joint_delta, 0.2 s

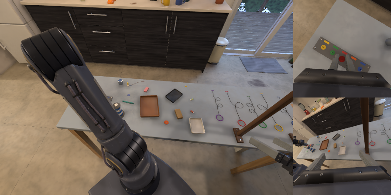R joints -4 2 -6 121 50 48 98, 406 -90 1003, 33 79 -53, 77 -54 -33, 110. L joints 105 13 21 110 5 16 156, 115 656 800, 15 37 -92, 93 -38 0, 21. Torso joints 412. Camera 21 57 1420, 41 46 -78, 74 -67 0

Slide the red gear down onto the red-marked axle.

L496503497499498498502479
